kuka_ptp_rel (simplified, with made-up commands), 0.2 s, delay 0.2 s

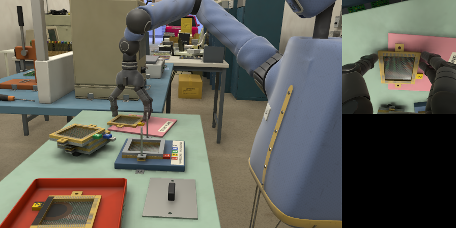R joints 139 50 -130 126 -73 24 -6, 607 -318 30, 0 0 -100, -96 27 0, 110, tips 0 -66 177, 15 66 178, -15 66 178. Torso joints 462. Base. Camera 455 829 379, -1 -96 -29, -100 0 3

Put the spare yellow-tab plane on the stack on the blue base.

PTP_REL {A1 -0.15, A2 -1.04, A3 -0.90, A4 -1.92, A5 0.95, A6 0.03, A7 -16.65}
GRIP(105.0)
SET_thumb({thumb_x 0.0, thumb_y 1.2, thumb_z -0.4})
SET_index({index_x 0.0, index_y -1.5, index_z -0.1})
SET_middle({middle_x 0.0, middle_y -1.5, middle_z -0.2})
